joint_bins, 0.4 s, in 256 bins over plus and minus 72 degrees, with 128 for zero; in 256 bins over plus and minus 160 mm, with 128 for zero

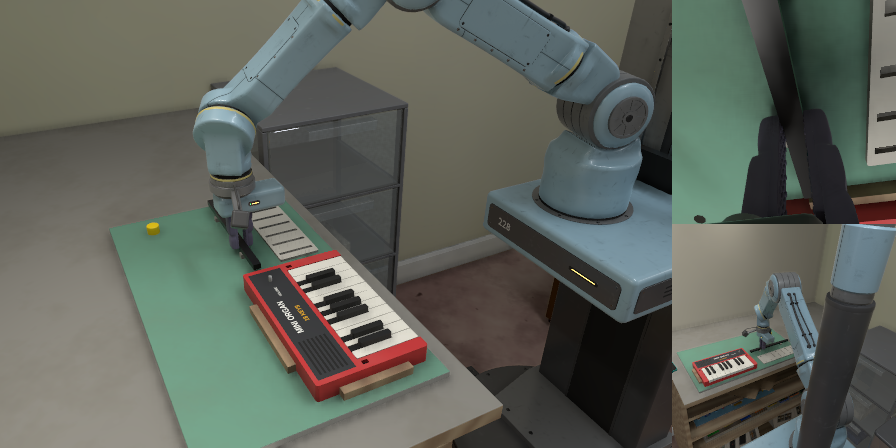R joints 13 53 -4 83 -9 52 56, 640 -157 32, 0 1 -100, -100 -2 0, 11. Torso joints 524. Base. Camera 855 626 514, -39 -78 -49, -90 44 0

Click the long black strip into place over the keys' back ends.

126 123 127 130 127 132 129 0 128 128 128 128
